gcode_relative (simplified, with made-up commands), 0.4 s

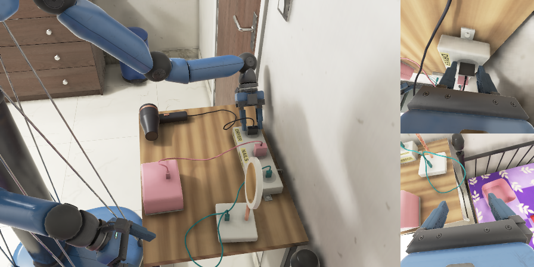R 423 -212 97, 72 16 -67, 26 -97 5, 94. L 624 347 59, 23 -60 -77, 94 35 1, 47. Base. Camera 635 -596 907, -15 71 -69, 98 21 0

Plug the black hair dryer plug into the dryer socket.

T2 G91 G1 X-18.9 Y18.0 Z23.0 A-1.2 B-1.8 C5.1 S46.6
